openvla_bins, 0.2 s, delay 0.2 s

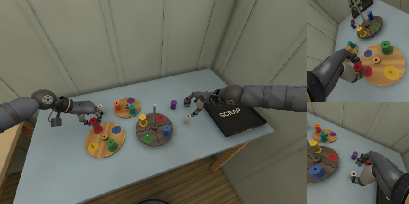R 179 37 662, -29 70 65, -28 -71 64, 42, tips 15 18 125, 23 75 126, 7 76 126, -10 41 65, -21 39 60. L -283 93 649, 0 67 74, -87 36 -32, 26, tips 15 -26 124, 24 -66 125, 6 -67 125, -10 -43 56, -22 -42 51. Base. Head 0 48. Camera 631, 0 -67 -74

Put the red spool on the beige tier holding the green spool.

128 128 128 128 128 128 111 128 128 128 128 128 128 128 128 128 128 128 128 128 128 128 127 130 130 130 128 128 29 128 128 128 128 128 128 128 128 128 128 128 128 128 128 128 128 128 128 128 128
